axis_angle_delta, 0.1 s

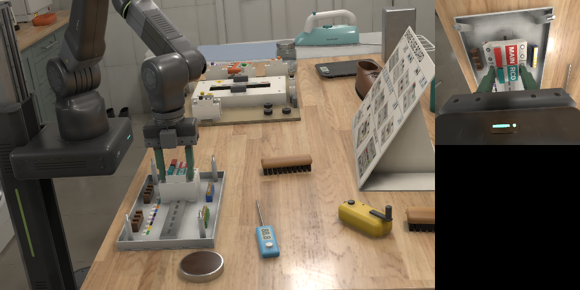R 409 -423 931, 0 0 -100, 100 0 0, 51. Base. Camera 652 -1546 1460, -12 92 -38, 99 9 -10

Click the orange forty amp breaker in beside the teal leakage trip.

position: 0.0 0.0 0.8; rotation: 0.58 0.35 -0.73 0.1
base: 0.0 0.0 0.0
